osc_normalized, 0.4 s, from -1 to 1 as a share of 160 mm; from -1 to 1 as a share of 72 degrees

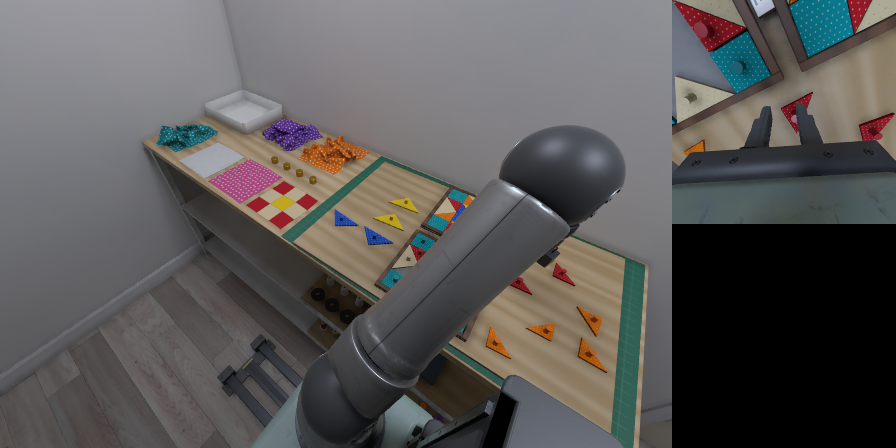R -124 -522 880, 0 0 -100, -35 -94 0, 30. Base. Camera -18 87 1486, 43 -54 -72, -79 -62 0

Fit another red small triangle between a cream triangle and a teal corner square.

[-0.132, -0.041, -0.054, 0.002, -0.002, 0.000, 0.46, 0.000, 0.000, 0.000]
